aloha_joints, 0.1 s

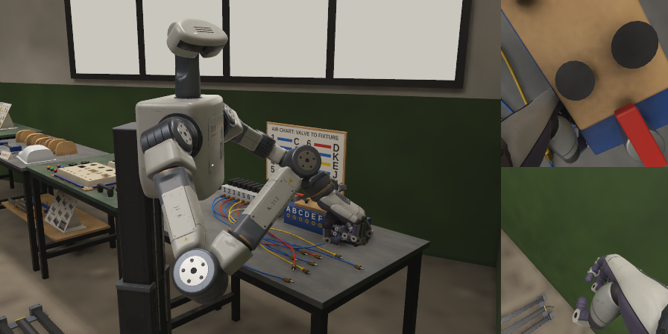R joints 27 38 -14 127 34 -103 32, 499 -257 317, 0 0 -100, 100 0 0, 16, tips 17 25 106, 17 69 108, 6 44 74, -10 41 66, -22 40 60. L joints 32 64 -59 65 87 -46 144, 525 538 35, 71 -34 -62, 54 -31 78, 0, tips 15 -38 105, 18 -60 107, 6 -46 63, -10 -43 56, -22 -42 50. Torso joints 884. Base. Camera 479 -1259 728, -19 96 -22, 98 20 0
[0.554, 1.122, -1.026, 1.129, 1.513, -0.810, 2.515, 0.00, 0.015, -0.038, 0.105, 0.018, -0.060, 0.107, 0.006, -0.046, 0.063, -0.010, -0.043, 0.056, -0.022, -0.042, 0.050, 0.477, 0.657, -0.238, 2.222, 0.592, -1.806, 0.562, 0.17, 0.017, 0.025, 0.106, 0.017, 0.069, 0.108, 0.006, 0.044, 0.074, -0.010, 0.041, 0.066, -0.022, 0.040, 0.060, 0.884, 0.000, 0.000, 0.000]

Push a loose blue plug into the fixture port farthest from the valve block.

[0.535, 1.147, -1.026, 1.174, 1.511, -0.792, 2.514, 0.00, 0.022, -0.062, 0.087, 0.024, -0.036, 0.089, 0.006, -0.046, 0.063, -0.010, -0.043, 0.056, -0.022, -0.042, 0.050, 0.472, 0.660, -0.233, 2.228, 0.595, -1.806, 0.563, 0.17, 0.017, 0.025, 0.106, 0.017, 0.069, 0.108, 0.006, 0.044, 0.075, -0.010, 0.041, 0.066, -0.022, 0.040, 0.060, 0.884, 0.000, 0.000, 0.000]
